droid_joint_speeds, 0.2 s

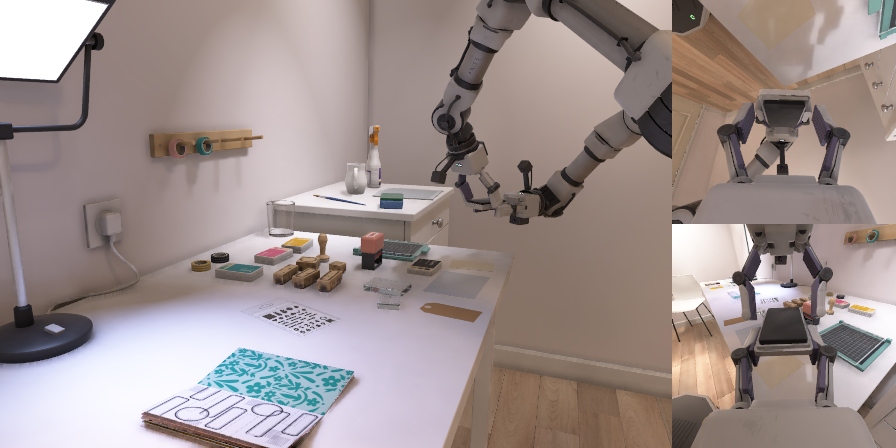R joints 95 -14 55 94 -88 40, 620 112 872, -17 98 0, 98 17 0, 54. L joints 131 -1 92 47 -42 -116, 616 137 896, 9 -48 -87, 98 17 0, 74. Torso joints 584. Camera -346 873 1090, 91 -36 -21, -37 -93 0

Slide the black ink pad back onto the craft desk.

[-0.01, 0.00, -0.01, 0.00, 0.00, 0.01, 0.54, -0.02, 0.00, -0.03, -0.03, -0.03, 0.04, 0.65, 0.000]
